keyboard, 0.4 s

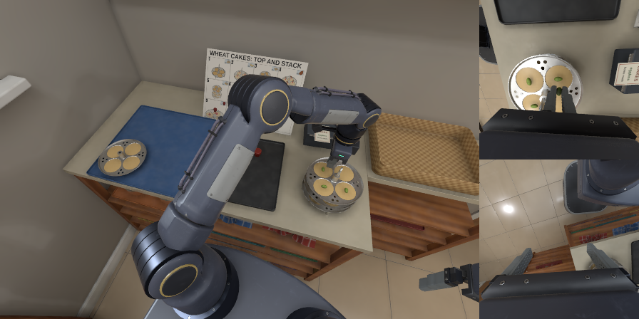R 403 473 26, 0 100 0, -89 0 45, 110. L 304 601 424, 0 100 0, 35 0 94, 10. Base. Head 27 54. Camera 739, 0 81 59, 100 0 0

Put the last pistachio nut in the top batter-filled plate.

L> d49 f12 s8 q7 x2
